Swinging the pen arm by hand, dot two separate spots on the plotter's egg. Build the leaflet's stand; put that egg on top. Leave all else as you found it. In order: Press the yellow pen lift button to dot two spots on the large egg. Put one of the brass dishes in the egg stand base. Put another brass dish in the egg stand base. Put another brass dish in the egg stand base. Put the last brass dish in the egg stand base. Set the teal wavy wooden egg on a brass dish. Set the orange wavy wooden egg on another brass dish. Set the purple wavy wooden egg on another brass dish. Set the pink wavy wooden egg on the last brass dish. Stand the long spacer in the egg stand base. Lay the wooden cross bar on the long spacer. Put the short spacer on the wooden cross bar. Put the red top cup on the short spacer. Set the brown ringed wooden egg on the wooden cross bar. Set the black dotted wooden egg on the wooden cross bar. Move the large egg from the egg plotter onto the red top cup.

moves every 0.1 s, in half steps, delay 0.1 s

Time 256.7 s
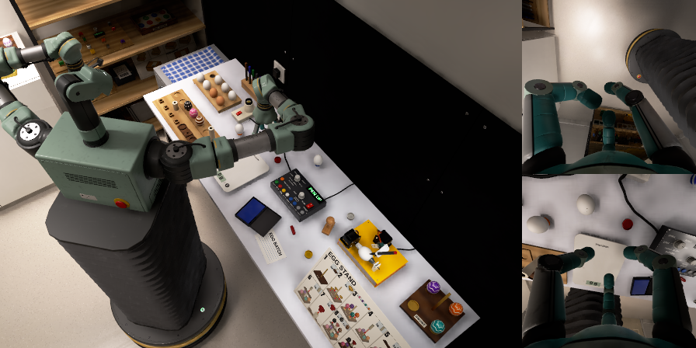C555 R503800516500600500532499405049t500468646i529516647m472516647e528727451 L333773538500600500598500480010t500500647i516490609m484490608e270715505

B532531500
B527527500
B523523500
B519519500
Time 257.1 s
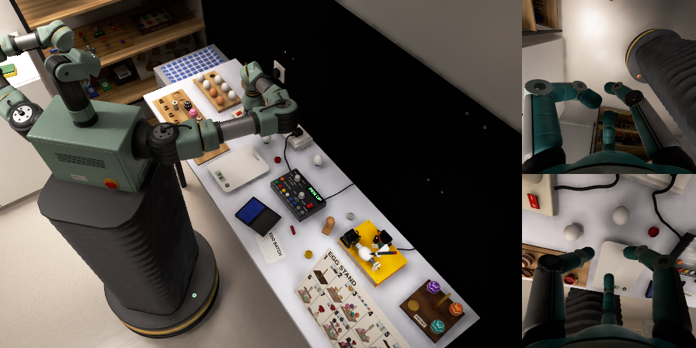C555 R492799532501600499532499405049t500468646i529516647m472516647e518727466 L322773554501600500598499480010t500500647i516490609m484490608e260715520

B514514500
B508509500
hold
hold
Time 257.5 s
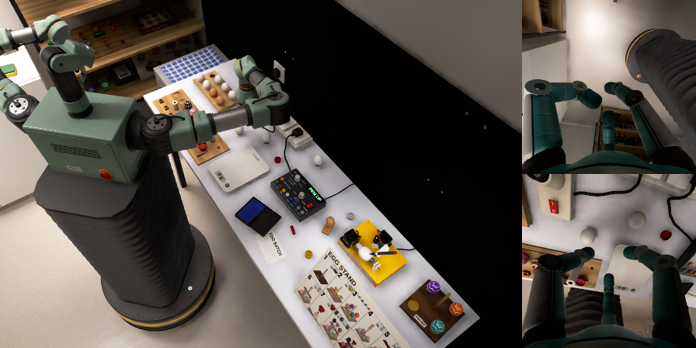C555 R487799539501600499532499405049t500468646i529516647m472516647e513727474 L317773562501600500598499480010t500500647i516490609m484490608e255715528

hold
hold
hold
hold
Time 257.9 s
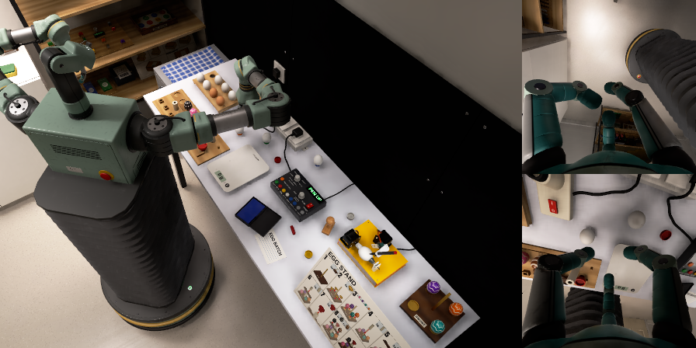C555 R488799538500600500532500405049t500468646i529516647m472516647e513727474 L317773561500600500598500480010t500500647i516490609m484490608e255715528

hold
hold
hold
hold
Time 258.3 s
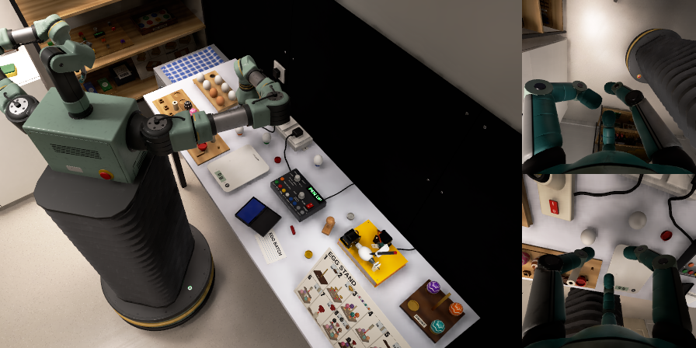C555 R487800539500600500532499405049t500468646i529516647m472516647e512727474 L317773562500600500598500480010t500500647i516490609m484490608e255715528

hold
hold
R481502506500502500500
R461508517500504500500
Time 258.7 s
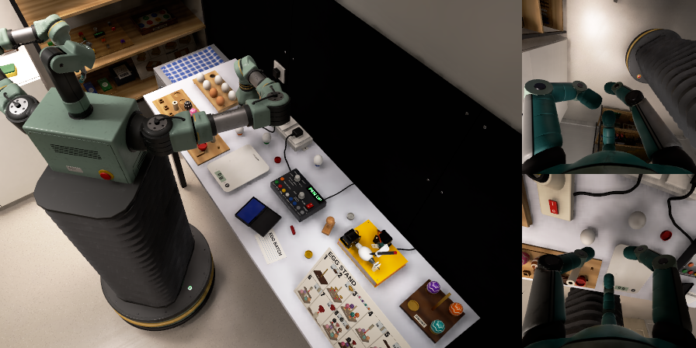C555 R487800539500600500532500405049t500468646i529516647m472516647e512727474 L317773561500600500598500480010t500500647i516490609m484490608e255715528

R428516534500508500500
R399522550500512500500
R370530563500514500500
R351536572500516500500
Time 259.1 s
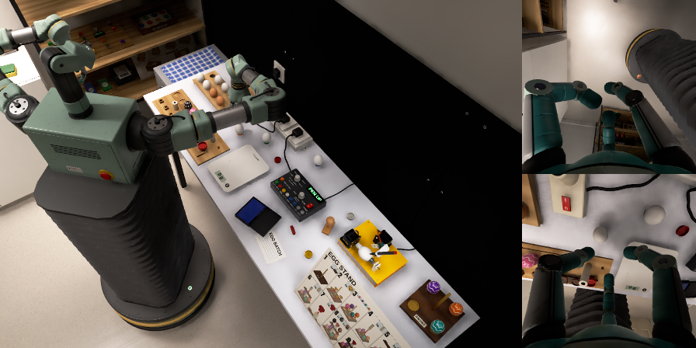C555 R477802544500600499528499404049t500468646i529516647m472516647e510729481 L317773561500600500598500480010t500500647i516490609m484490608e255715528

R340538577501518499500
R334540580503518500500
R334540580503520500500
R337540580501518501500
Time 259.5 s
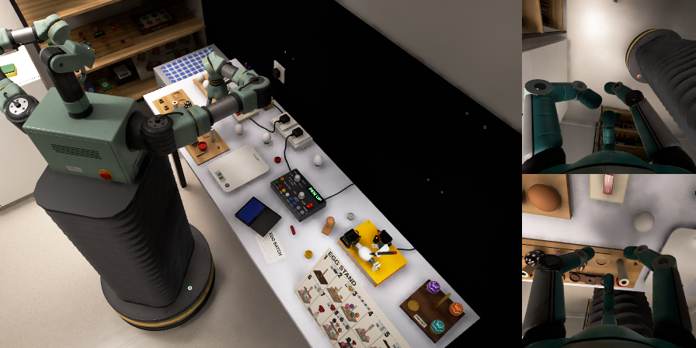C555 R453809556501600500519499402049t500468646i529516647m472516647e498734500 L317773562500600500598500480010t500500647i516490609m484490608e255715528

R346536575501518501500
R362534566501516501500
R395536548
R431536531503508500500
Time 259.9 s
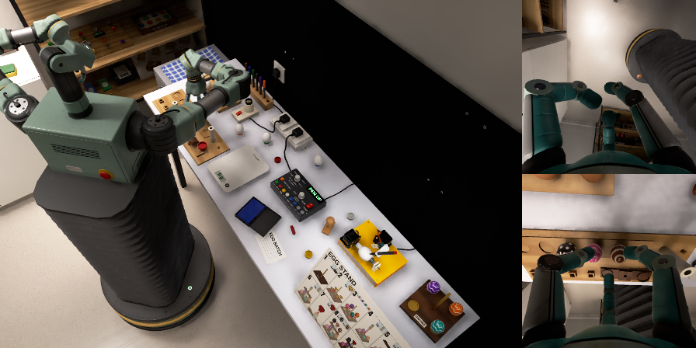C555 R430815568500600499510499400049t500468646i529516647m472516647e480741517 L317773562500600500598500480010t500500647i516490609m484490608e255715528

R464528514
hold
hold
hold
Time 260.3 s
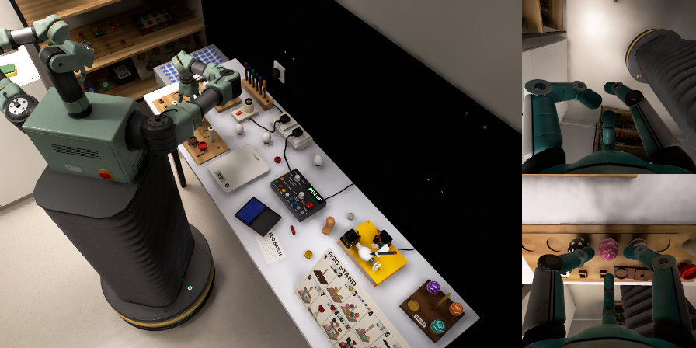C555 R423819571501600500507500400049t500468646i529516647m472516647e471744521 L317773561500600500598500480010t500500647i516490609m484490608e255715528

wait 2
R501498499
R501500499
R501512499499500501500
R500526497
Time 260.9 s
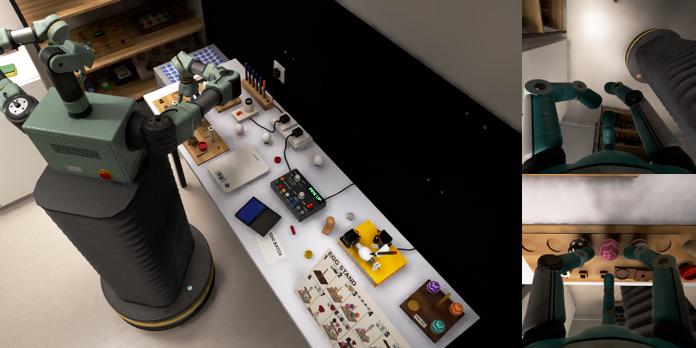C555 R423819571500600500507500400049t500468646i529516647m472516647e471745521 L317773561500600500598500480010t500500647i516490609m484490608e255715528

R500540497
R500548497
R501548499
R501544499
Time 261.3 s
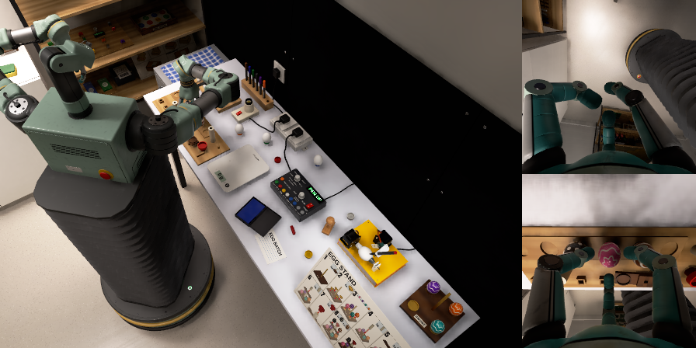C555 R423825571500600499507499400049t500468646i529516647m472516647e470748521 L317773561500600500598500480010t500500647i516490609m484490608e255715528

R503530497
hold
hold
hold
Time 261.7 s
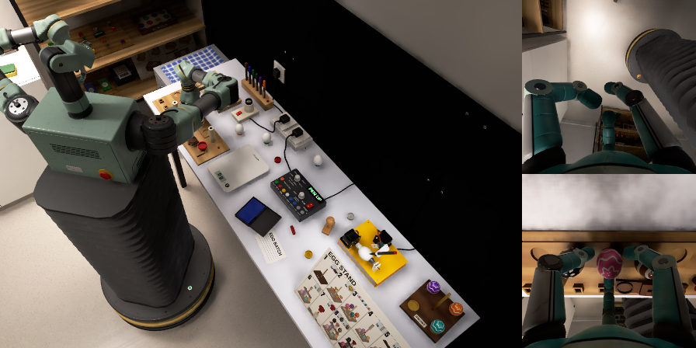C555 R423830571500600499507499400049t500468646i529516647m472516647e469752521 L317773561500600500598500480010t500500647i516490609m484490608e255715528

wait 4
R503496497
hold
hold
Rt500504500i495498500m504498500
R502498496
Rt500504500m504498500
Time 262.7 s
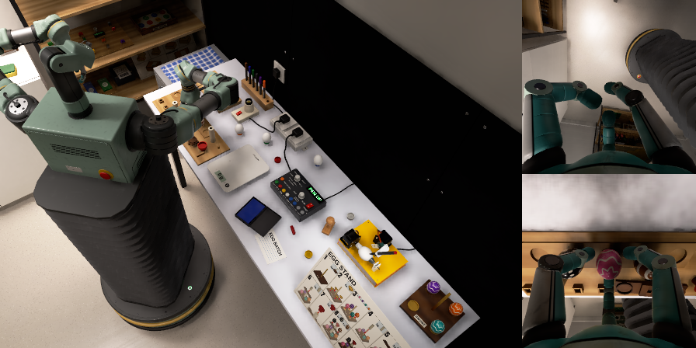C555 R423830571500600500507500400045t500470646i527515647m473515647e469752520 L317773561500600500598500480010t500500647i516490609m484490608e255715528

Rt500504500i496497500m504498500
Rt500504500i496497500m504498500
Rt500504500i496497500m504498500
Rt500500501i498499499m501499499
Rt500503499i494497498m505497498
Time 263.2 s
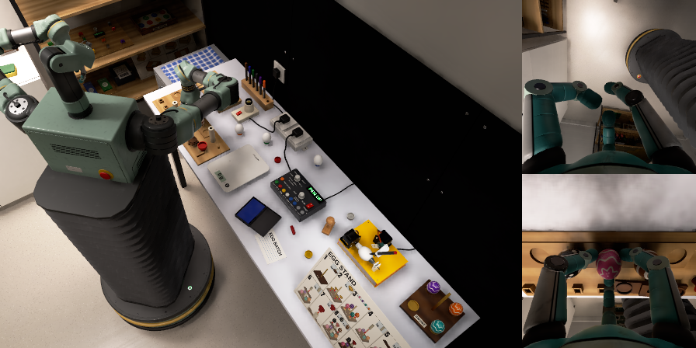C555 R423831571500600500507500400036t500474646i522513647m477513647e469752520 L317773561500600500598500480010t500500647i516490609m484490608e255715528

Rt500507497i490495496m509494496
Rt500509496i489494495m511494495
R501486499
R501466499
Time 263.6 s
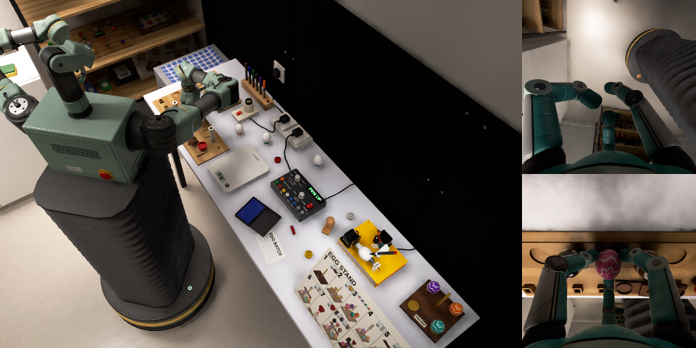C555 R423831571500600500507500400034t500475646i521512646m478513646e469752520 L317773561500600500598500480010t500500647i516490609m484490608e255715528

R513440493
R533420483
R562406467
R590400452
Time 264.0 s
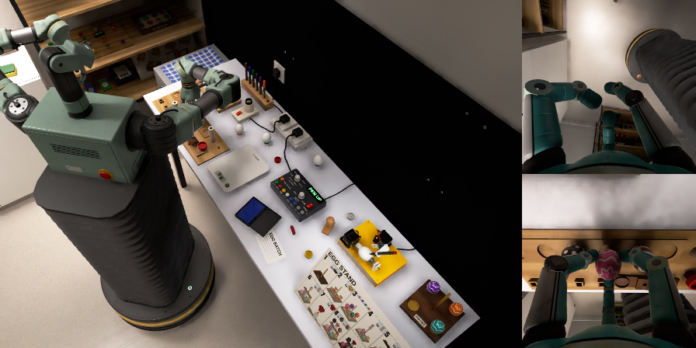C555 R425824570500600500507500400034t500475646i521512646m478513646e472748520 L317773562500600500598500480010t500500647i516490609m484490608e255715528

R610396442
R620396438
R623394435
R623396435
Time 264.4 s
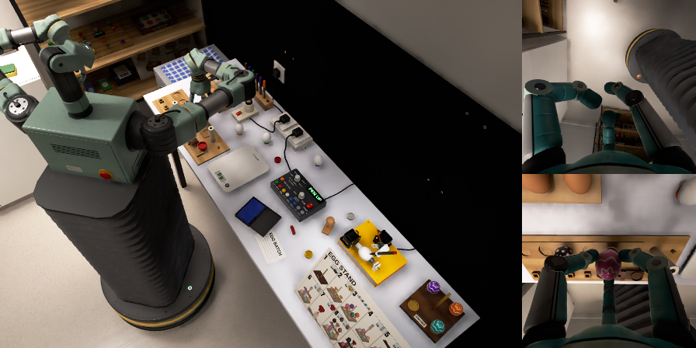C555 R440809563500600500507500400034t500475646i521512646m478513646e487737512 L317773561500600500598500480010t500500647i516490609m484490608e255715528

R623396435
R623396435
R617400438
R607408442
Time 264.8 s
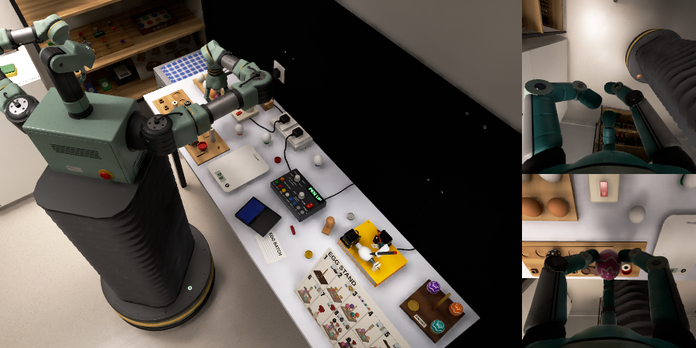C555 R459793554500600500507500400034t500475646i521512646m478513646e500727497 L317773561500600500598500480010t500500647i516490609m483490608e255715528

R588424451
R568440462
R545460475
R525476485
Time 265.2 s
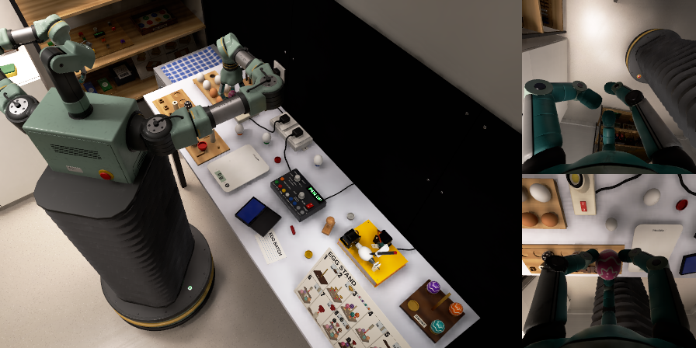C555 R474781546500600500507500400034t500475646i521512646m478513646e508720484 L317773561500600500598500480010t500500647i516490609m483490608e255715528

R512488492i491493496m510494496
hold
hold
hold
